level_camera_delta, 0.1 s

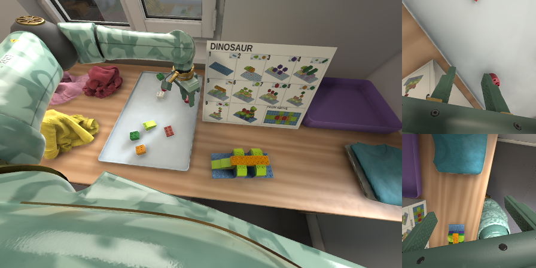R 558 151 72, 0 100 0, 24 0 -97, 110. L -55 424 398, 1 100 -1, -62 1 78, 43. Base. Camera 507, 0 87 48, 100 0 0

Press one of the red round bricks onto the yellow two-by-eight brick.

R500500500 L465504540501519500500 B500500500
